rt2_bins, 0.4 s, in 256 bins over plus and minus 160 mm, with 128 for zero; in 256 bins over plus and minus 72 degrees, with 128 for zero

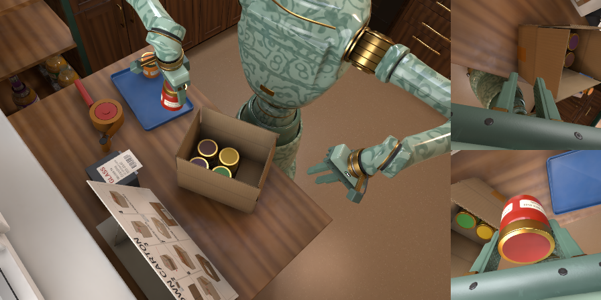R 488 -135 278, -9 2 -100, -36 -93 1, 65. L 445 307 248, 14 -51 -85, 7 -85 52, 25. Base. Camera 966 305 1054, -46 -24 -86, -59 80 9

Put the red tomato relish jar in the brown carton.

0 121 214 130 130 130 120 127 128 128 128 128 128 128 196 128 128 128
